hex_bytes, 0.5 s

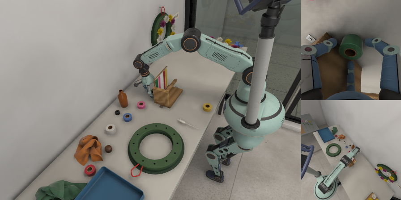R -65 917 1028, 24 97 -7, 11 5 99, 71, tips 0 -43 147, 38 22 147, -38 22 147. Base. Camera 1805, -6 69 72, 100 9 0

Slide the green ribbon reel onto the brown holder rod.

813805855800800800A0A8008528017B77D68018477DA801800800800
